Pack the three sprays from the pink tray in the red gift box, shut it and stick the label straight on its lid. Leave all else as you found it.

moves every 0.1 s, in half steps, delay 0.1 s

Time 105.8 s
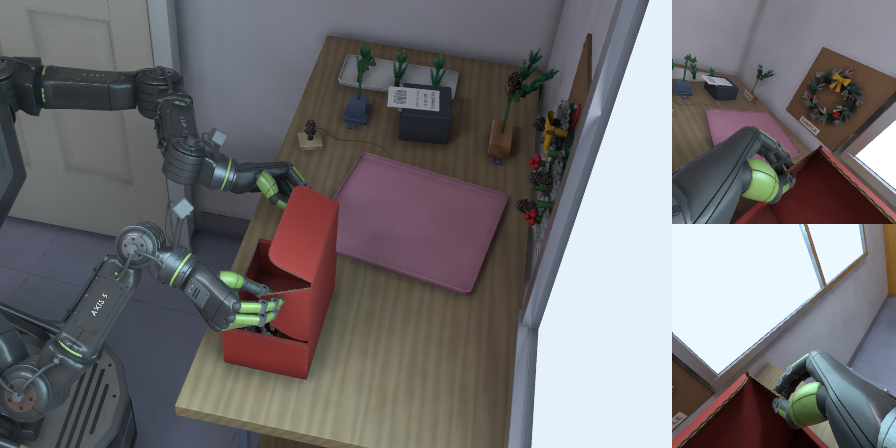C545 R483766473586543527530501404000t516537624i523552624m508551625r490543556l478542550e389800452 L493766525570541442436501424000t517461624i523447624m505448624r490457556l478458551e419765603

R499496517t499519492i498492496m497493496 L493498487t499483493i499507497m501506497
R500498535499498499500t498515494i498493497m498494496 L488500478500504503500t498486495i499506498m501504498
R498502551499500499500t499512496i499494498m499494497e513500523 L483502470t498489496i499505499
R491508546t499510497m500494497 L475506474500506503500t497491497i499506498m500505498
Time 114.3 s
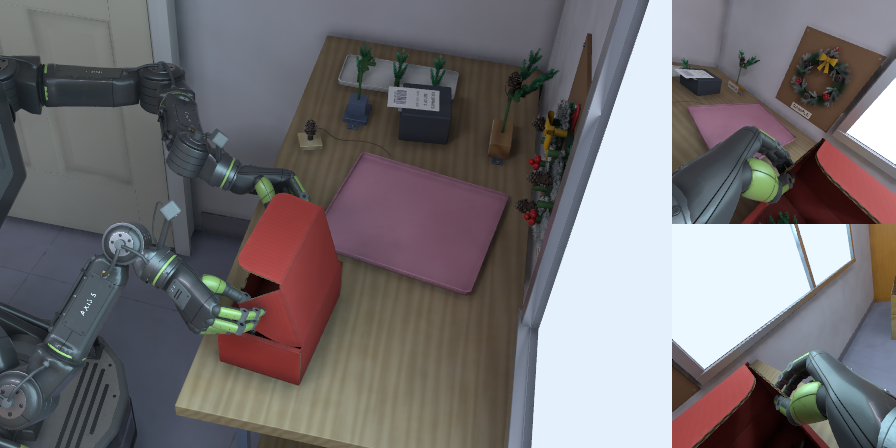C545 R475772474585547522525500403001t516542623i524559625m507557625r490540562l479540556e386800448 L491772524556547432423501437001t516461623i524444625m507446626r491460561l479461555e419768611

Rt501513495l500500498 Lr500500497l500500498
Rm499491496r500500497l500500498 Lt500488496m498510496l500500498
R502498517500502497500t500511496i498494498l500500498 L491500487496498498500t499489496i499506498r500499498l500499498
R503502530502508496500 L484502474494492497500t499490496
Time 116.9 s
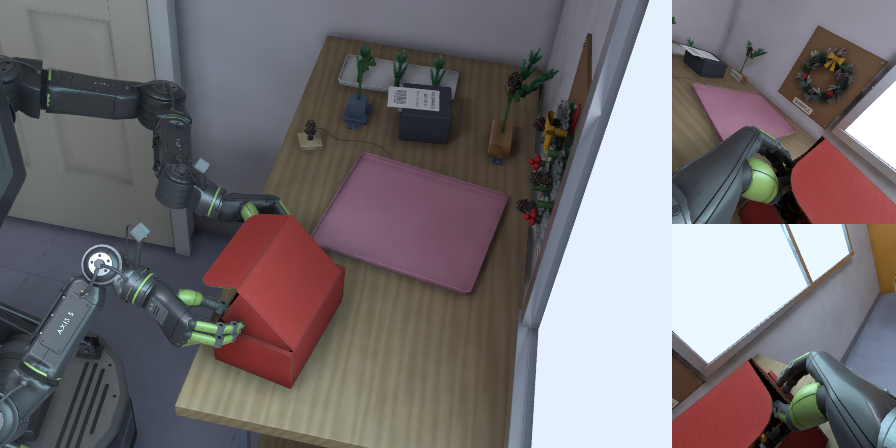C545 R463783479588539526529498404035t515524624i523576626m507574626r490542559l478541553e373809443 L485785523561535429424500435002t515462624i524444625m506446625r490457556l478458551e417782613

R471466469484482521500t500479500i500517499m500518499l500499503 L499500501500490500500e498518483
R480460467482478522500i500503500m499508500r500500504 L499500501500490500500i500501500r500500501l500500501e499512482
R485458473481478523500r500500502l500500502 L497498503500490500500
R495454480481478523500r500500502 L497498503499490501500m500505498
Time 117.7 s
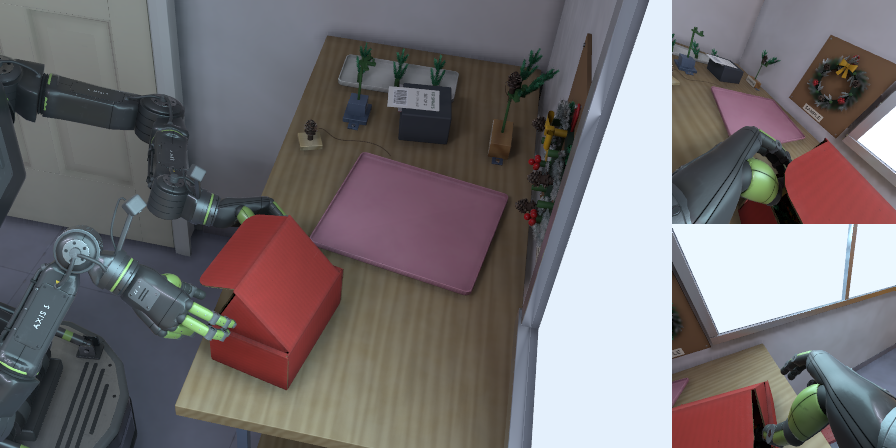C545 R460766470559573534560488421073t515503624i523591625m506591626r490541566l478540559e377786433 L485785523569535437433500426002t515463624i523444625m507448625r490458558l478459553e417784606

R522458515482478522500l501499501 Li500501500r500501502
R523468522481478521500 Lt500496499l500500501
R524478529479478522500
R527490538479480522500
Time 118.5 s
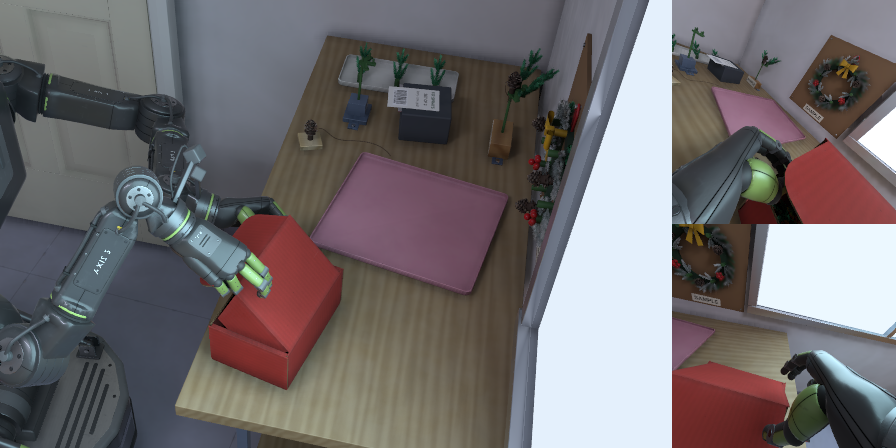C545 R471761484519596522586495449073t515503624i523591625m506591626r490541566l479539560e397768449 L485785523569535437433500426002t515463624i524445625m507448625r490459560l478459554e417784606

R526506552481478521500
R525506553481480521500
R521506555481480521500
R515506549484482518500
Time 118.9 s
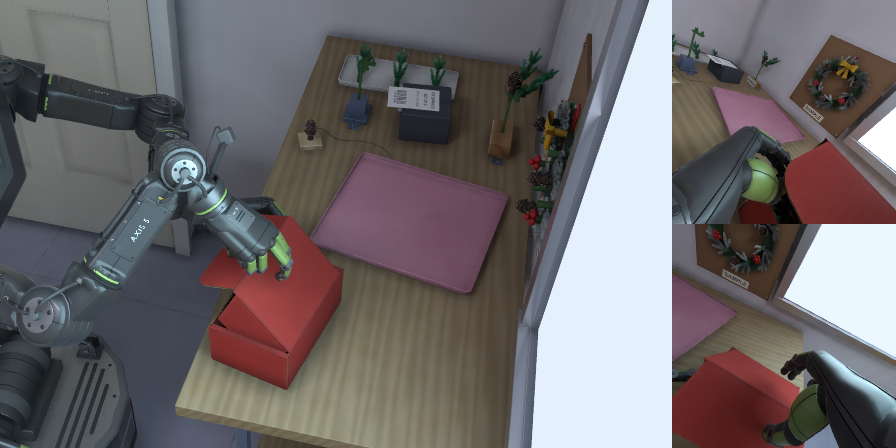C545 R477763496498600508594505466073t515503624i523591625m506591626r490541566l479539560e404760462 L485785523569535437433500426002t515463624i524445625m507448625r490459560l478459554e417784606

R511504539488486514500
R506502521493490507500
R500498508
R499498501500500500500
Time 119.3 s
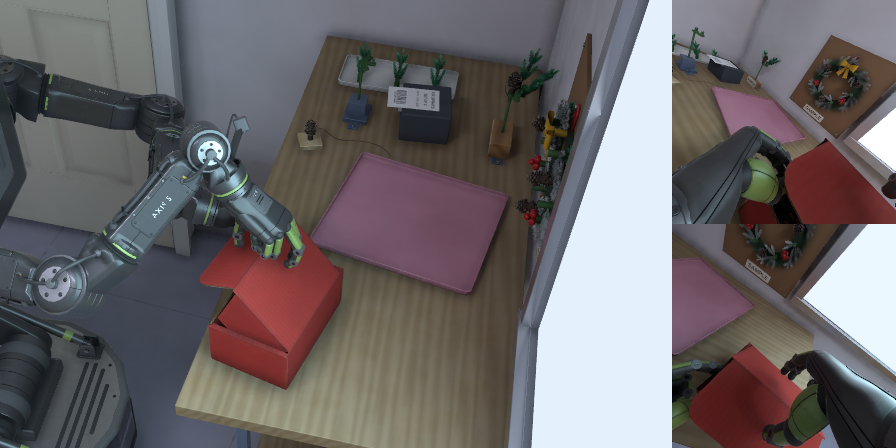C545 R478764500492600503595508471073t515503624i523591625m506591626r490541566l479539560e406757469 L485785523569535437433500426002t515463624i524445625m507448625r490459560l478459554e417784606

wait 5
R497498500
hold
hold
R480498499497514497500e495504488
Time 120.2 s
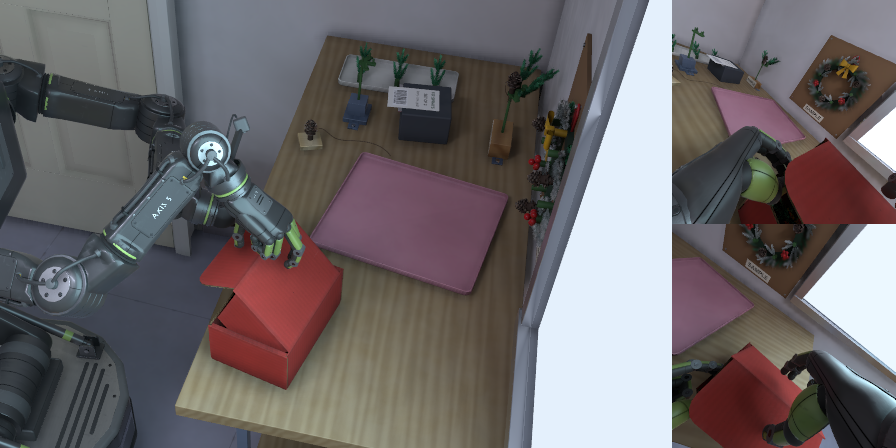C545 R478764499492600503595508470073t515503624i523591625m506591626r490541566l479539560e406757469 L485785523569535437433500426002t515463624i524445625m507448625r490459560l478459554e417784606

R466500496496524493500e492504477
R472506496496518493500e492504477 Lt501496499r500500501
R487514501e494502484 Lt501497499m499502500
R496520504499500499500e495510488 L497498503t500499500m500501500r499500500
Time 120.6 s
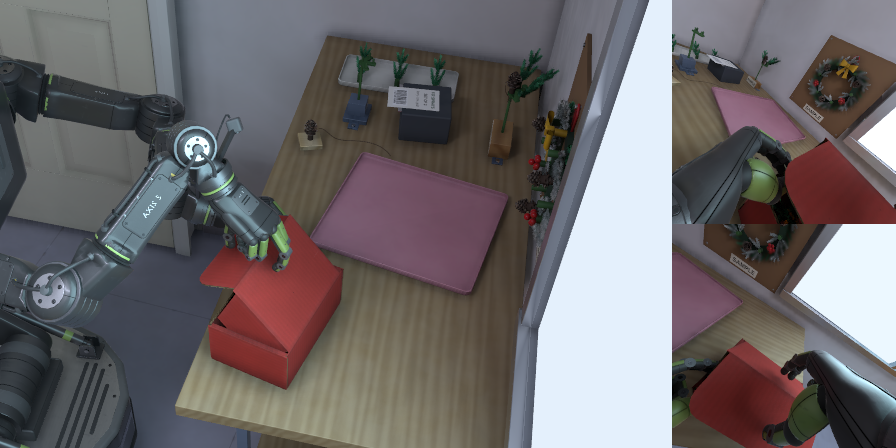C545 R473766499497600501591504459073t515503624i523591625m506591626r490541566l479539560e404758464 L485785523569535437433500426001t515463624i524445625m507447625r490459560l478459554e417784606

R497516503499500496500e499514493 L494498505t499501500i500499500m500499500r500500499
R497508503e500510497 L484496509t499504500i500497500m501497499
Re499498496 L474496513t499505500i500494500m500495499
L465494524t500516500i500484500m500481500r500500502l500500502e492516524
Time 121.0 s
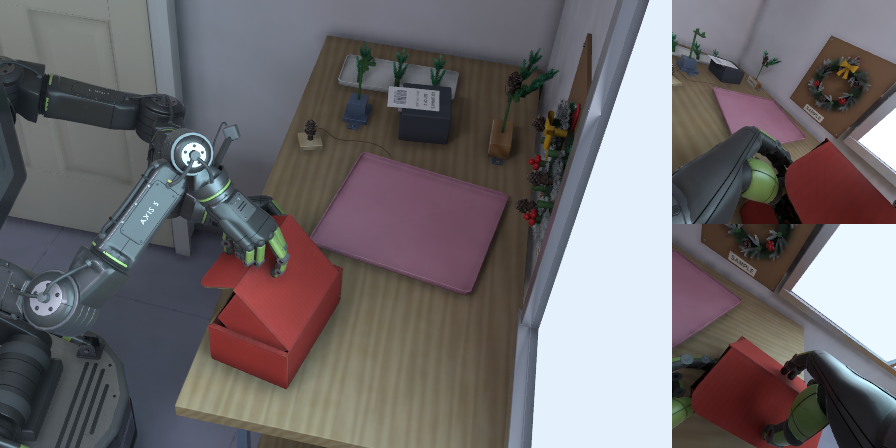C545 R473769499499600501591502459073t515503624i523591625m506591626r490541566l479539560e404760462 L483785525569536437433500426006t515465624i524443625m507446625r490459560l478459554e417785609

R499500501499500499500 L463490537t500513500r500502503e489528535
R500506500496500496500m501499499 L479490563r500502503
R504510499495500491500 L496482581i500496500r500501503l500500502
R510516496496500490500i501499500 L503484577
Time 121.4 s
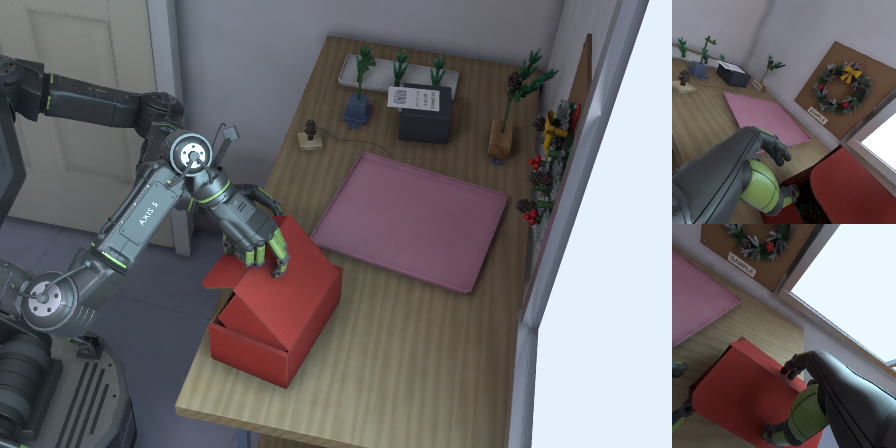C545 R473769498501600499591498459073t515503624i523591625m506591625r490541566l479539560e404761462 L478783535569535437433500426035t515479624i524429625m507428625r490461563l478459556e414788620

R513520493 L503488560m499500500r500500502e487492556
R516522491 L500492533r500499502l501501502
R520520489501500504500t501501500
R523520490504500510500i499500500m499500501r500499501
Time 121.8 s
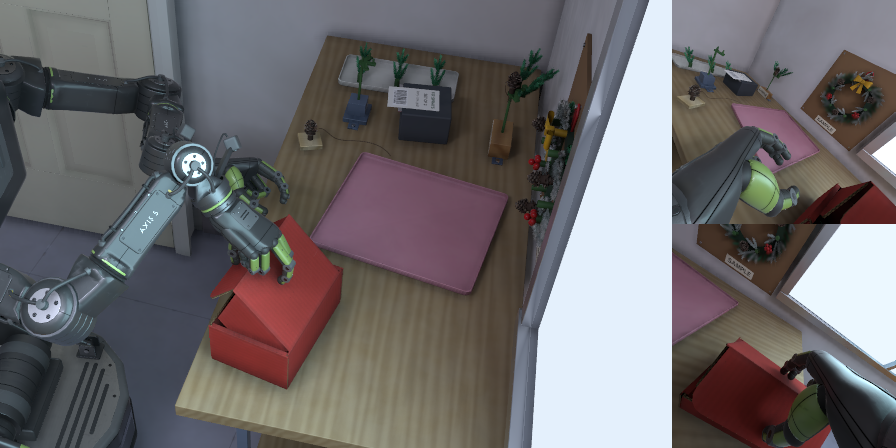C545 R477774497504600498591495459074t515501624i524591625m507591625r490541565l479539560e404763461 L478781546569535437433500426037t515479624i524428625m506427625r490460565l478460559e412787628

R524520488507500513500
R519518491505500512500t501504500
R509516495
R497518500496500493500t500506500m500498500
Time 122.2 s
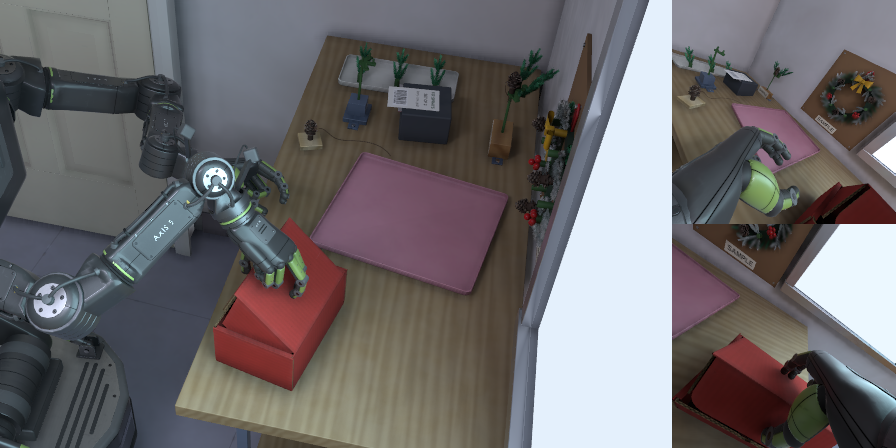C545 R482777495497600501591503459077t515500624i523591625m506593625r490540567l479539560e405763464 L478781546569535437433500426037t515479624i524428625m506427625r490460566l479460559e412787628

R490522504491500481500t500506501i500499501
R484524506490500477500t500506501i500498501m500497501
R483522508492500480500t500499501i500504500m500503500
R484514506499500493500t500494501i500509500m500508501
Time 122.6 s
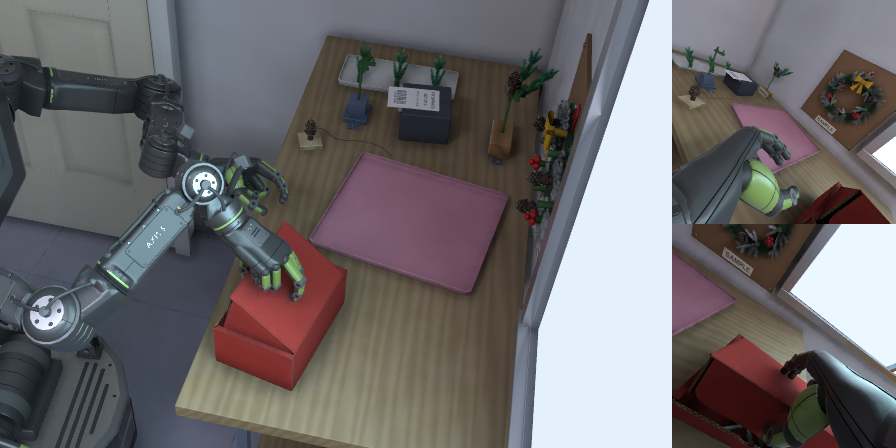C545 R480781496513599494590486459076t515502624i523593626m506594626r490540567l479539560e402769458 L478781546569535437433500426037t515479624i524428625m506427625r490460566l479460559e412787628

R488508505504500507500t500492500i501509499m500508500
R490504504506500519500t501494500i501507499m501507500
R488504505509500522500t500497500
R487506507509500522500
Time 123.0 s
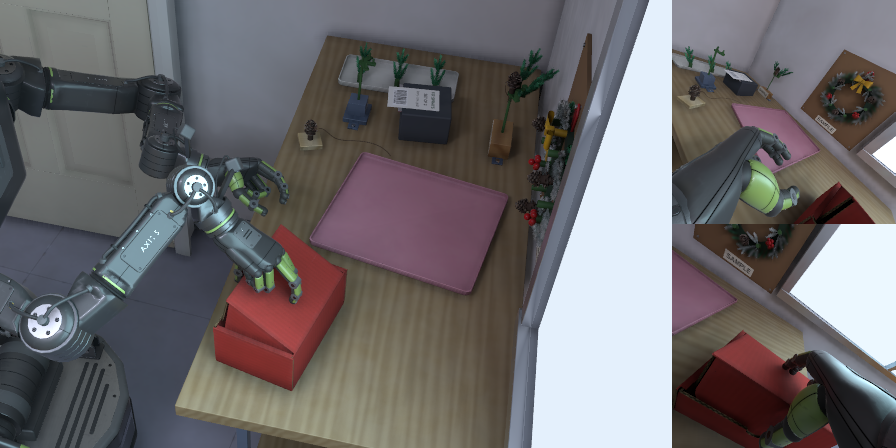C545 R478782497505600498591495459096t515493625i524605624m506605625r490540567l479539560e403768459 L478781546569535437433500426037t515479624i524428625m506427625r490460566l479460559e412787628

R488510505508500520500i500498501m500497501
R488510505506500516500i500496501m500494501
R487510507i499495502m500492502 L499498501
R488506505503498506500m500491501
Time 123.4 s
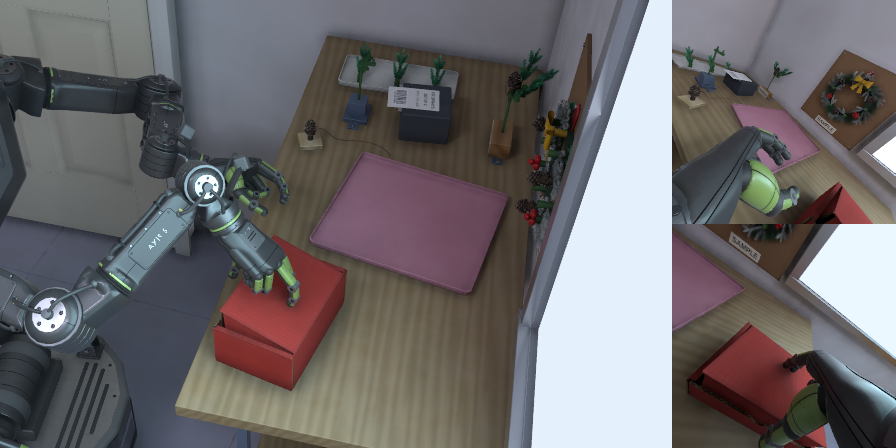C545 R476783497496600502591505459096t515493625i524603625m506606624r490540567l479539560e403768461 L478781546569535437433500426037t515479624i524428625m506427625r490460566l479460559e412787628

Ri499497501m500491501
Rm500491501
Rm500492501
Ri500499500m500492501
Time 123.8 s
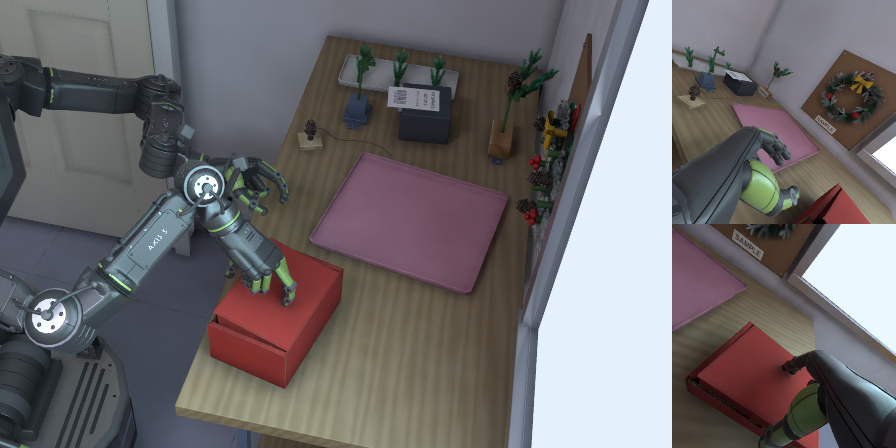C545 R475784498495600502591505459092t515493625i523600626m506602625r490540567l479539560e403768461 L478781546569535437433500426037t515479624i524428625m506427625r490460566l479460559e412787628

Ri500499499
hold
R496504501i500501499
R496508501
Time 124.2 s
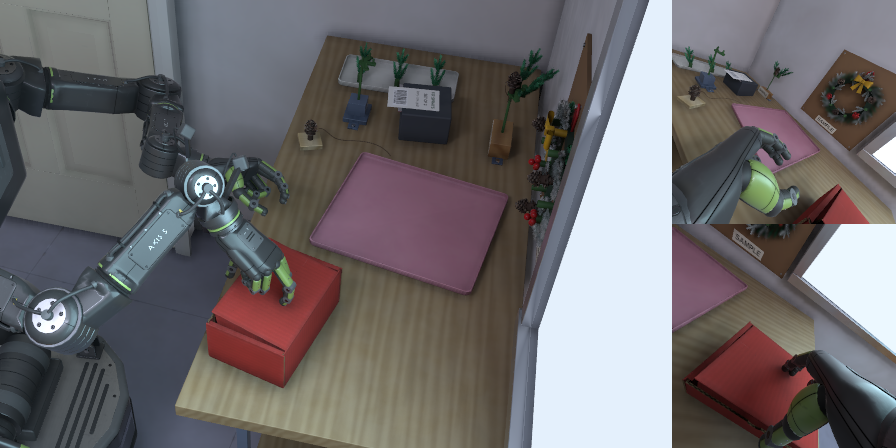C545 R475784498495600502591505459090t515493625i523598625m506599625r490540567l479539560e403768461 L478781546569535437433500426037t515479624i524428625m506427625r490460566l479460559e412787628

R496514501
R496516501i500501500
R496514501m500496501
R497514503
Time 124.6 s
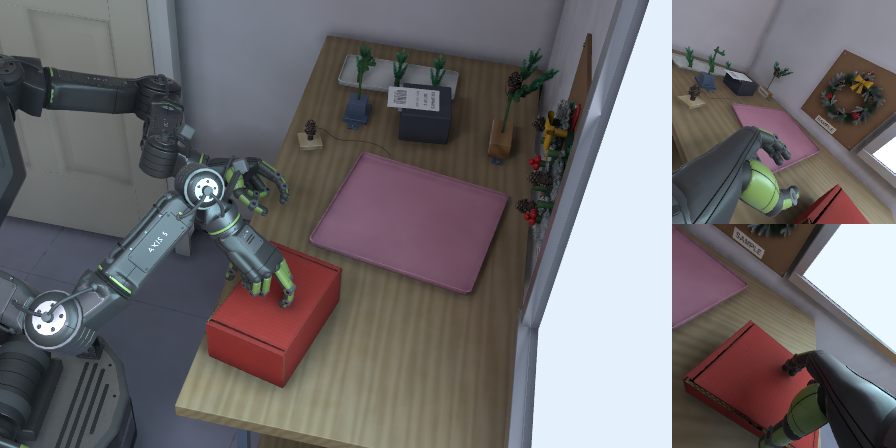C545 R475786498495600502591505459091t515493625i523600625m506599625r490540567l479539560e403770460 L478781546569535437433500426037t515479624i524428625m506427625r490460566l479460559e412787628

R497516503
R496520501m500497501
R500498500500500500500
R500498500501500504500m500497502
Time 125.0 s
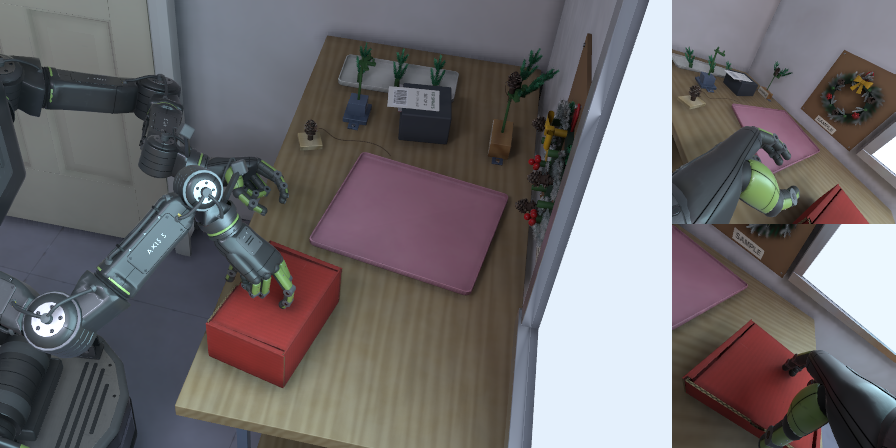C545 R475786498497600501591503459091t515493625i523600625m506598625r490540567l479539560e403770460 L478781546569535437433500426037t515479624i524428625m506427625r490460566l479460559e412787628

Rm500499501
Rm500502500
Rm500503500
Rm500503500
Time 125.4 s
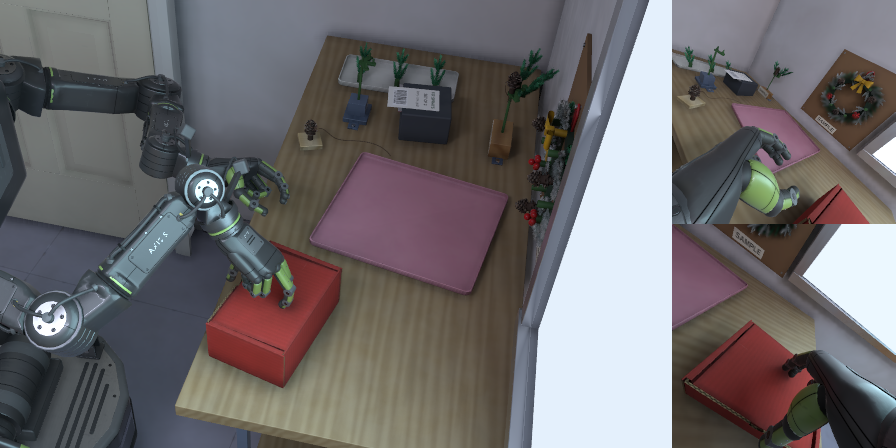C545 R475786498495600502591505459090t515493625i523600625m506598626r490540567l479539560e403770461 L478781546569535437433500426037t515479624i524428625m506427625r490460566l479460559e412787628

R496500501m500503500
R496486501503500503500m500503500
R497464500m500503500
R497438500m500501500
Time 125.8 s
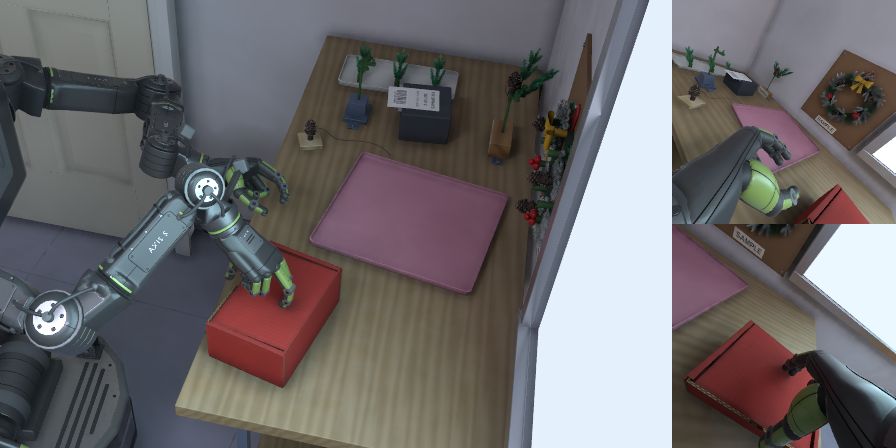C545 R475783498494600503591507459092t515493625i523600625m506600626r490540567l479539560e404768461 L479781546569535437433500426037t515479624i524428625m506427625r490460566l479460559e412787628

R499424501
R499442501m500499500
R499474501
hold
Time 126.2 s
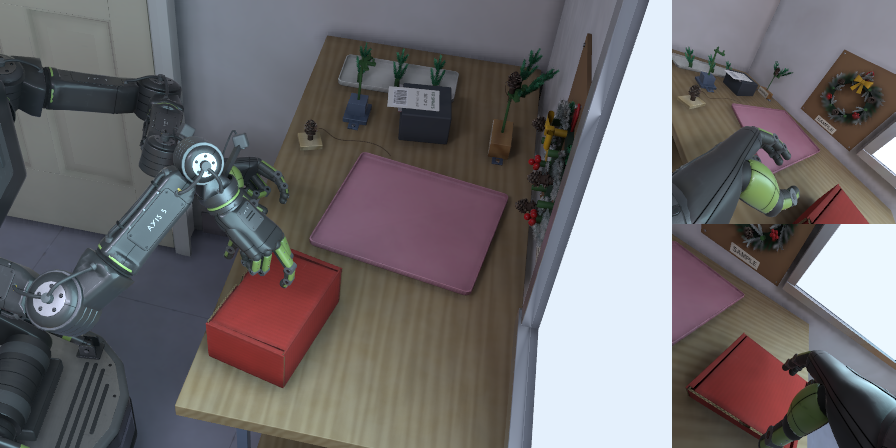C545 R475772498494600503591507459092t515493625i523600625m506600626r490540567l479539560e405761464 L478781546569535437433500426037t515479624i524428625m506427625r490460566l479460559e412787628

hold
R497498500
B503503498
B511511495
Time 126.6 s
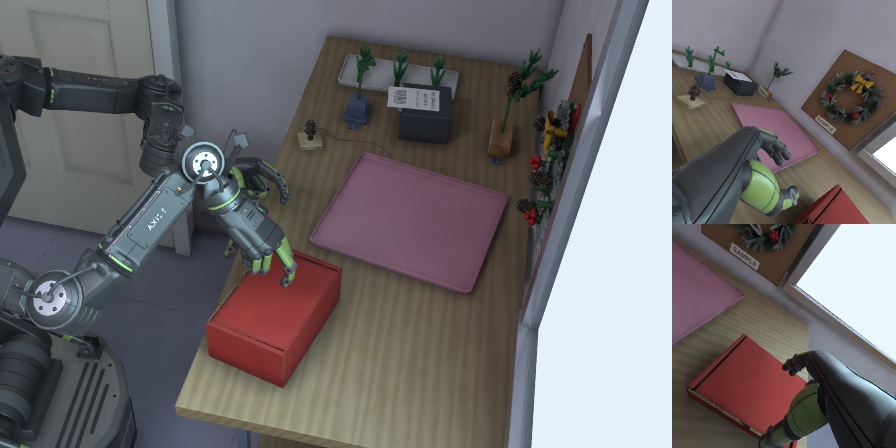C545 R475771498494600503591507459092t515493625i523600625m506600626r490540567l479539560e405761464 L478781546569535437433500426037t515479624i524428625m506427625r490460566l479460559e413787628

B522520491
B531529487
B538536484
B542539482
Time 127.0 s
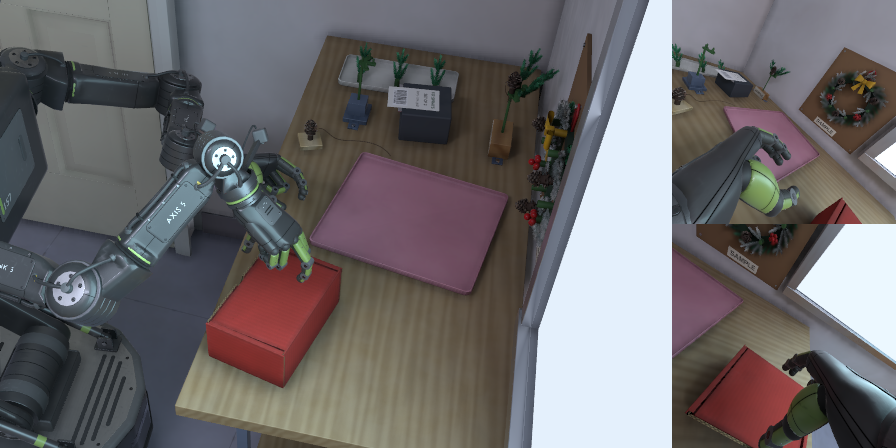C545 R487772503494600503589507456092t515493625i523600625m506600626r490540567l479539560e415761472 L492781551567535435430500428037t515479624i524428625m506428625r490460566l479460559e429788635

B544540481
B543539481
B540537482
B534531485
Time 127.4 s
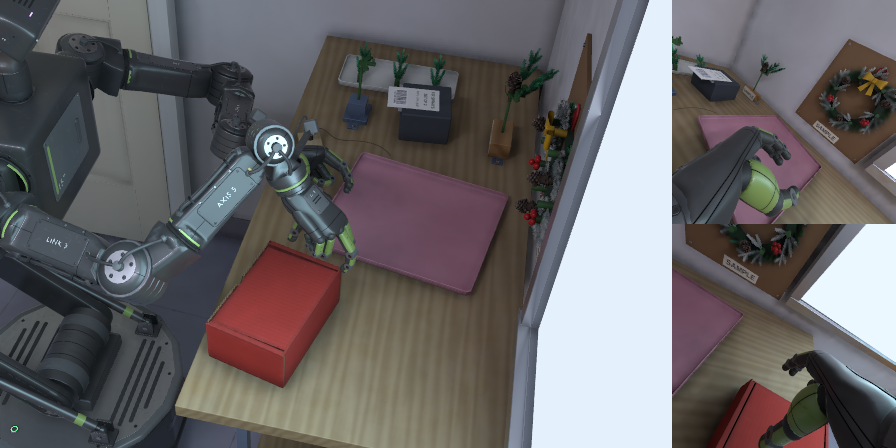C545 R505772510494600503587507451092t515493625i523600625m506600626r490540567l479539560e431761482 L513782557563535431426499433036t515479624i524428625m506428625r490460566l479460559e454787645

B526524489
B516515493
B506506497
hold
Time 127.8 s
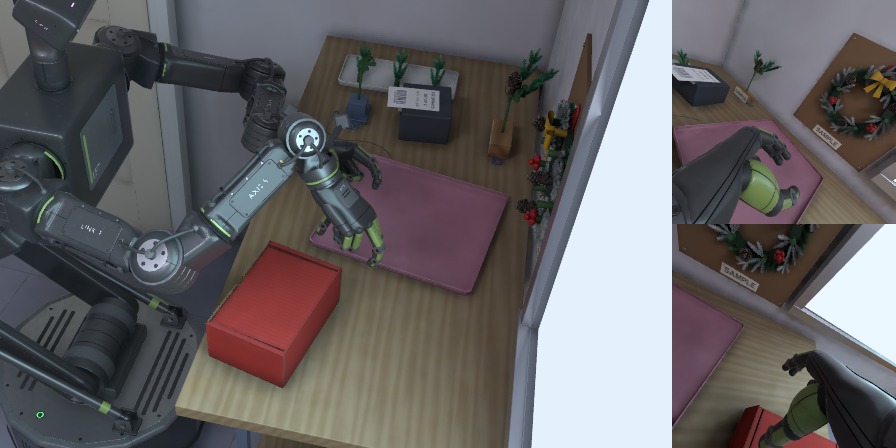C545 R512772512494600503585507449092t515493625i523600625m506600626r490540567l479539560e438761486 L522782560561535429424499435036t515479624i524428625m506428625r490460566l479460559e465787648

hold
hold
hold
hold
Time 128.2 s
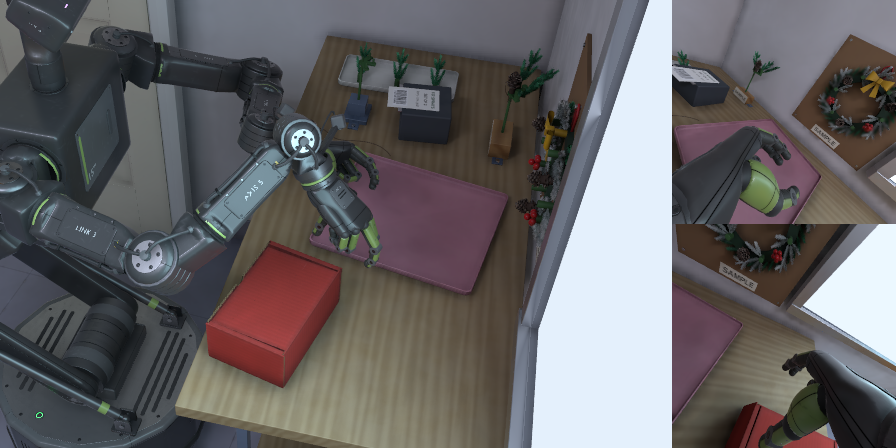C545 R511772512494600504586507449092t515493625i523600625m506600626r490540567l479539560e438761487 L521781559561535429425500434036t515479624i524428625m506428625r490460566l479460559e465787648

hold
hold
hold
hold
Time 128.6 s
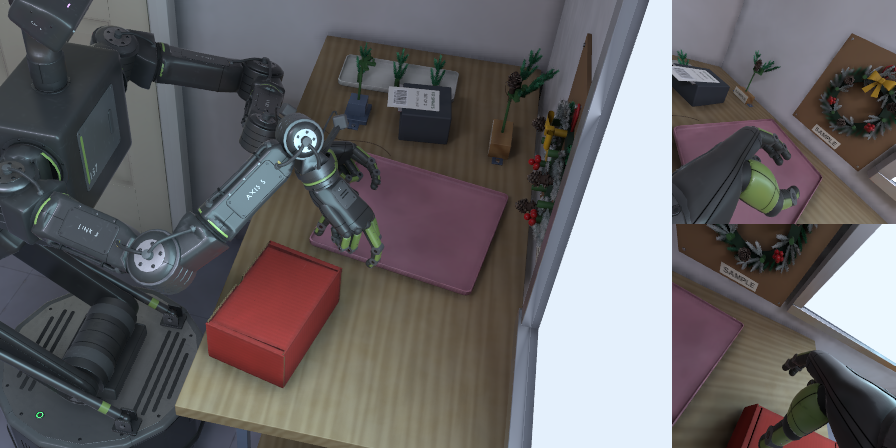C545 R511772512494600503586507449092t515493625i523600625m506600626r490540567l479539560e438761487 L521781559561535429424500434036t515479624i524428625m506428625r490460566l479460559e465787648

L503488524507506499500
L507476551516514496500
L509464574520520495500e481464588
L511460585524524494500e471456604
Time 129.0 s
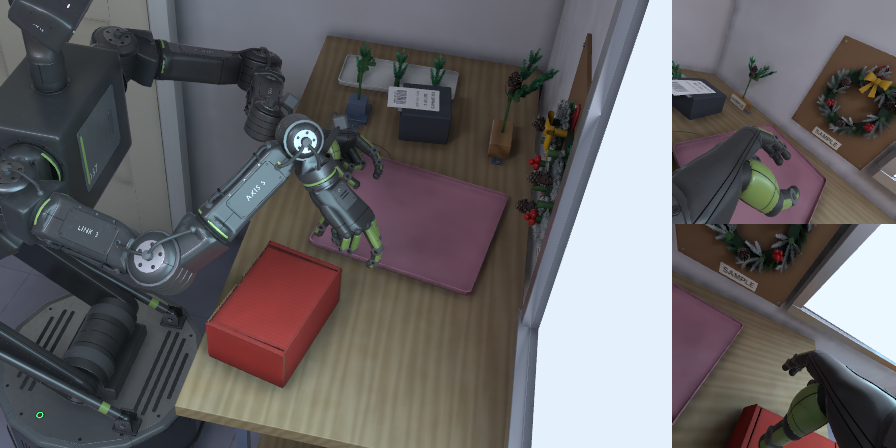C545 R512772512494600503586507449092t515493625i523600625m506600626r490540567l479539560e438761487 L522776571554543428418509444036t515479624i524428625m506428625r490460566l479460559e463783660

L511458591526526492500e461454602
L511458591526526492500e454450595
L512456590527524494500
L512458590527524494500
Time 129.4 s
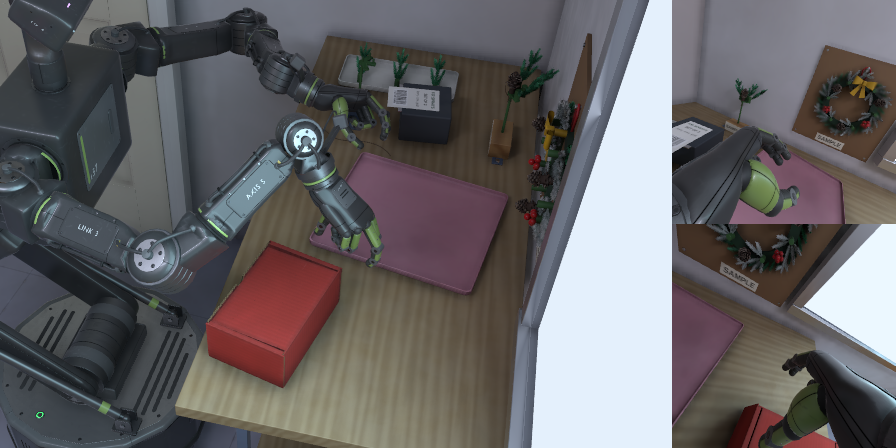C545 R512772512494600503586507449092t515493625i523600625m506600626r490540567l479539560e438761487 L525769589544554428410522461036t515479624i524428625m506428625r490460566l479460559e453772681

L514460588529526493500
L514462588529526493500
L515466590527526494500
L517472588527524494500
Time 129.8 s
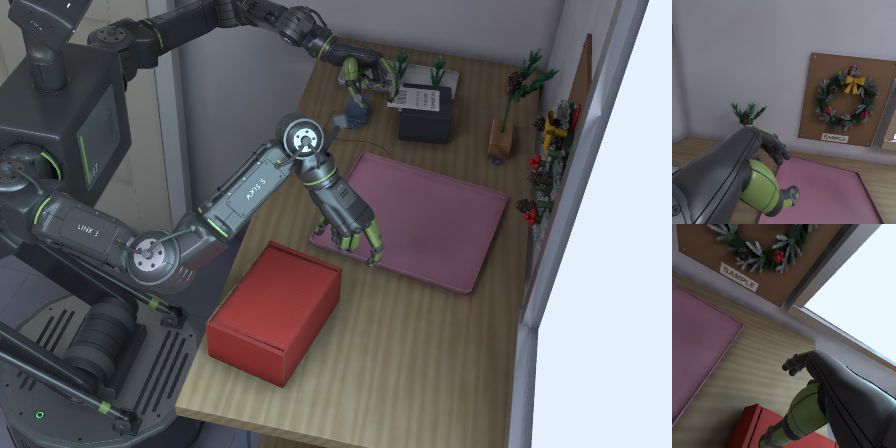C545 R512772512494600503586507449092t515493625i523600625m506600626r490540567l479539560e438761487 L529761612533567434406533488036t515479624i524428625m506428625r490460566l479460559e442765693

L518478587527524491500
L521484587529526493500
L524494590529526493500
L525498589529526493500e503494497
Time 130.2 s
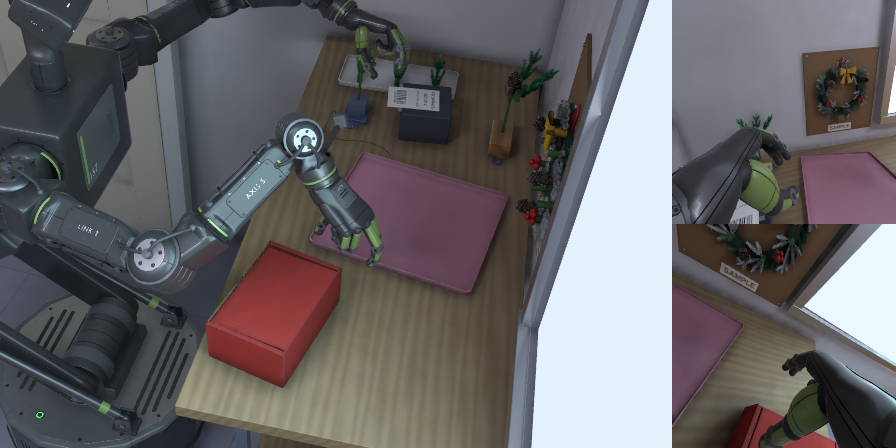C545 R512772512494600503586507449092t515493625i523600625m506600626r490540567l479539560e438761487 L533759630526577442408538510036t515479624i524428625m506428625r490460566l479460559e439763696

L527502587529526493500e512492489
L527502587529526493500e522488482
L527504587529526493500
L525504583527526491500
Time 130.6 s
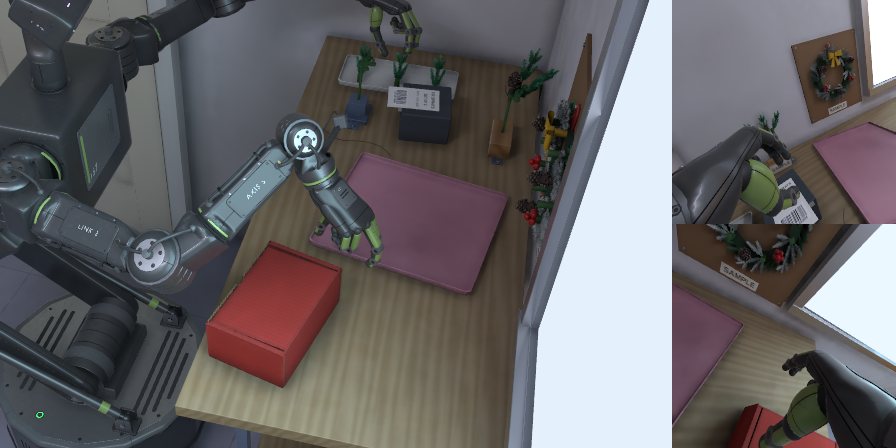C545 R512771512494600503586506449092t515493625i523600625m506600626r490540567l479539560e438761487 L539760650520587455415538535036t515479624i524428625m506428625r490460566l479460559e443761693

L516516570523524492500
L507526554517520492500
L496544534499510487500
L485560514478502485500
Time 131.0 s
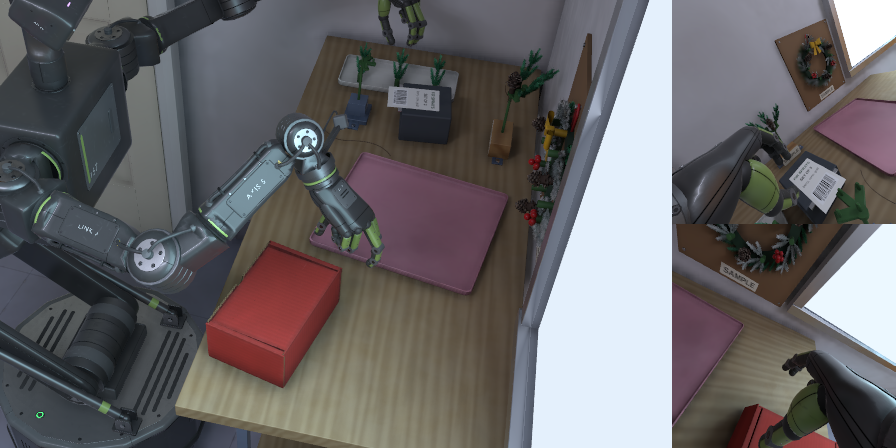C545 R512772512494600503586507449092t515493625i523600625m506600626r490540567l479539560e438761486 L542767662521589460424540551036t515479624i524428625m506428625r490460566l479460559e446762690

L474570502469500485500
L471572489469500485500
L474564483472498488500
L479550486479498492500
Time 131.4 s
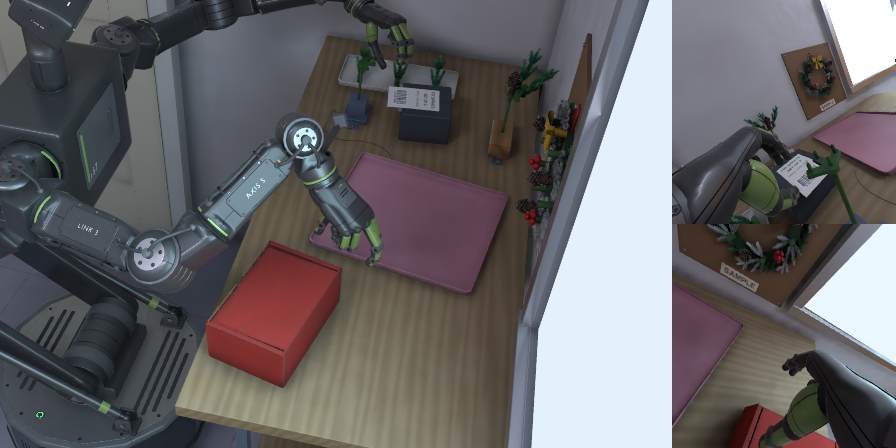C545 R512771512494600503586507449092t515493625i523600625m506600626r490540567l479539560e438761486 L537782661530575442429558539036t515479624i524428625m506428625r490460566l479460559e434775699

L488526492489500494500
L494506497e497500503
hold
hold
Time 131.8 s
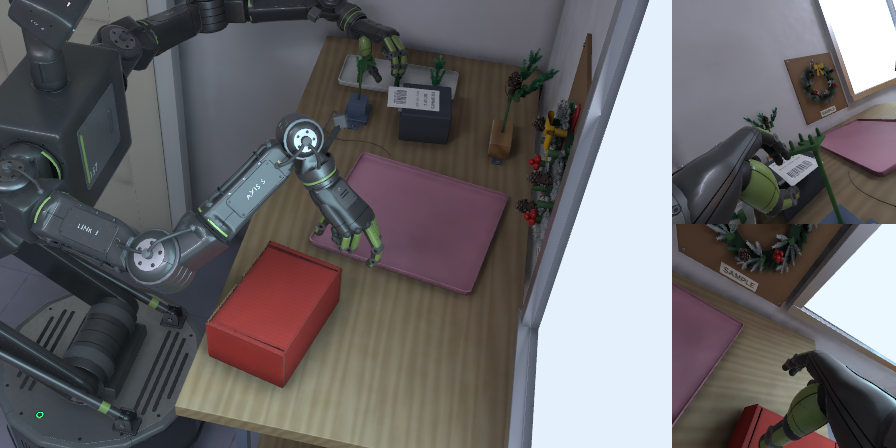C545 R512772512494600503586507449092t515493625i523600625m506600626r490540567l479539560e438761487 L536786660532572438430562536036t515479624i524428625m506428625r490460566l479460559e431776700

R489498488500490500500t500505500i500493500m500495500 L499508493501502501500
R480500475500480500500t500511500i500487500m500489500 L502520485
R472500461500472500500i500487500m500489500 L504526477501502501500
R466500455500466503500t500509499i500488500m500488500 L505524476500504500500
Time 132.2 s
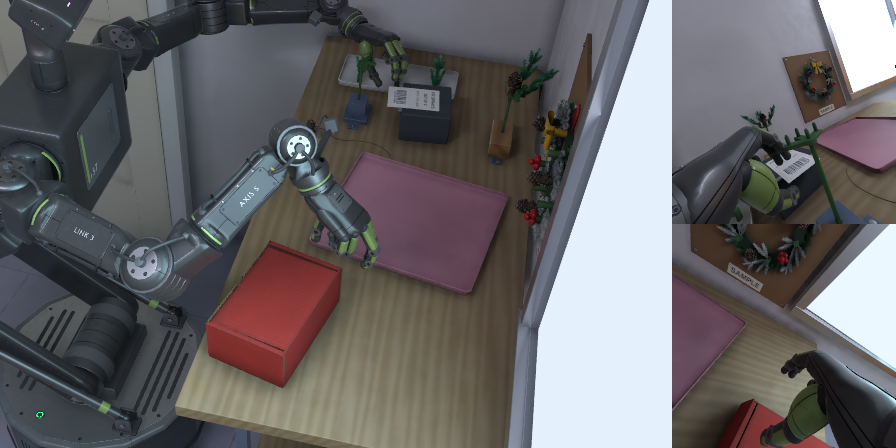C545 R508772507494600502592507461072t515502625i523588625m506591626r490540567l479539560e434763480 L537790657530572438430561537036t515479624i524428625m506428625r490460566l479460559e432778699

R465500453500464503500t500510500i500487501m500488500 L508516479500502500500
R465502456499464501500t500511500i500488500m500488500 L512504483t500495500i500504500m500505500
R463500455499464501500t500511500i500488500m500488500 L510498488
R465500453500464503500t500510500i500488500m500487500 L507498490m500505500
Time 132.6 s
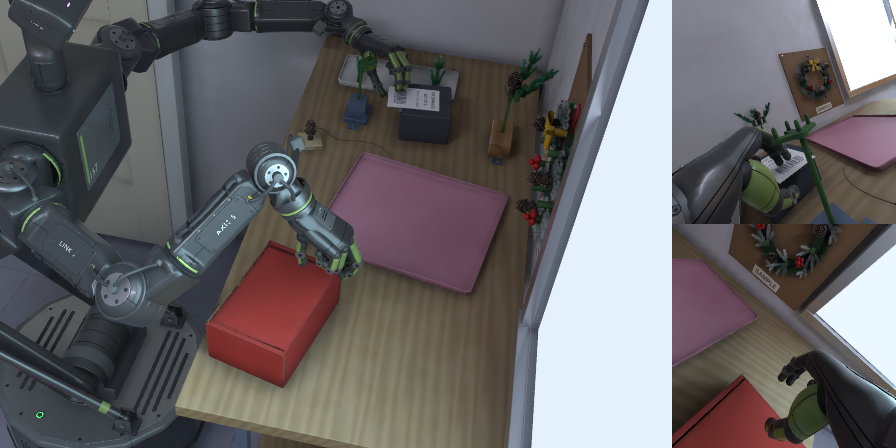C545 R501773497492600499599508487046t515514625i523574626m506576626r490540567l479539560e426767471 L539792654530572438430561538030t515476624i524431625m506431625r490460566l479460559e435780697

R465500453500464503500t500510500i500495500m500488500 Lt500496500i500504500m500505500
R465502453500464503500t500510500i500494500m500494500 L500496497m500505500
R465502453500464503500t500500499i500497499m500499499 Lt500497500i500504500m500502500
R465500453500464500500t500504499i500495499m500497499r500501498l500500499 Lt500496500i500504500m500499500
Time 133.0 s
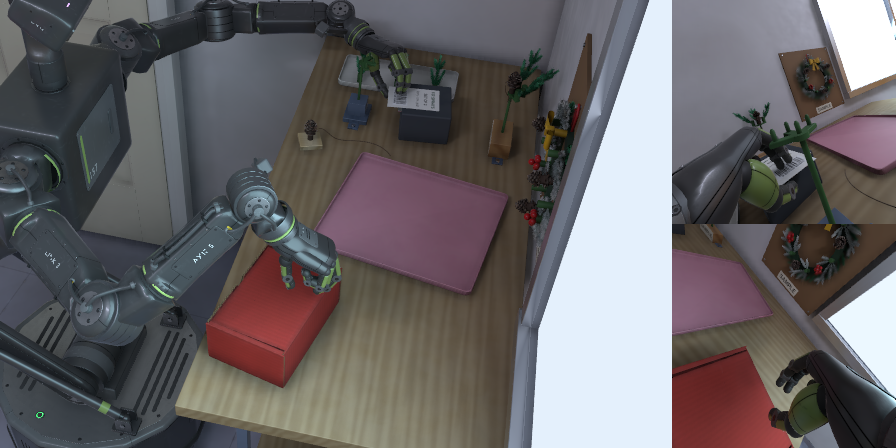C545 R493773487491599496598510515026t515524624i523565626m506566625r490540567l479539560e418768464 L540792653530572438431561538022t515472624i524435625m506435626r490460566l479460559e436780696

R463500455500464500500t500504500i500499500m500499500r500501500l500501500 Lt500496500i500504500
R463502455500464503500t500505500i500499500m500498500r500500499 Lt500496500i500504500
R466502455500464503500t501509498i500496499m500496498r500500498l500501498 Lt500496500i500504500
R466502455499466501500t500502500i500501500m501500500r500499500l500499500 Lt500496500i500504500
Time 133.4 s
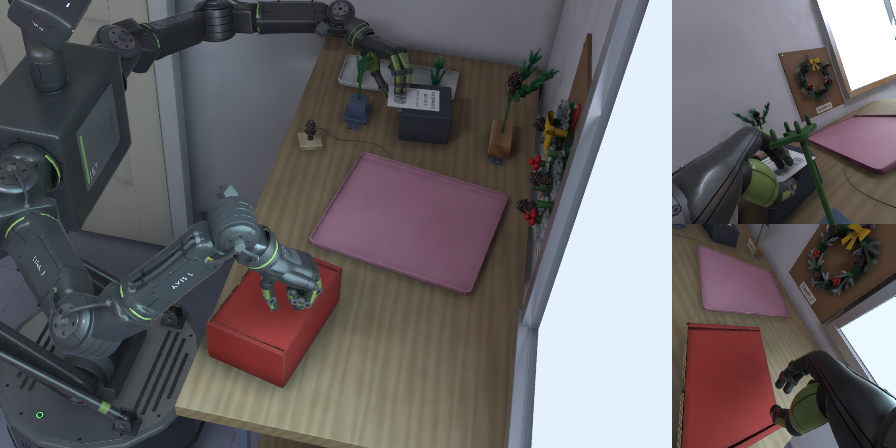C545 R486774477491599493590511541019t515529624i523563625m506564625r490540565l479540559e412770459 L540792653530572438430561538016t515468624i524440625m506434626r490460566l479460559e436780696

R469500461499470501500t500503500i500499500m500499500r499500500l500499500 Lt500496500i500504500
R477500472500476503500t500506499i500498500m500498500r500501498l500500499 Lt500496500i500504500
R488498484t499498501i500502501m500501501r500500501l500500501 Lt500496500i500504500
R495498494500496500500r500500501 Lt500496500i500504500
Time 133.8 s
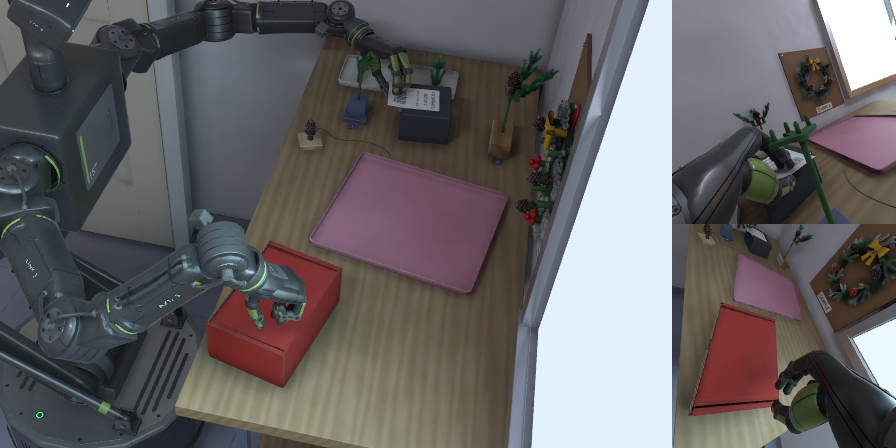C545 R481774471491599492582512556013t515534623i523561625m506562625r490540564l478539558e409769458 L540792653530572438430561538009t515463624i524444625m506434626r490460566l479460559e436780696

R497498500 Lt500496500i500505500
Rt500498500i500501500 Lt500500499i500501500m500501500
Lt501495498i499502499m500504499r500500499
Lt501490496i498504498m500507498r500500497l500500497
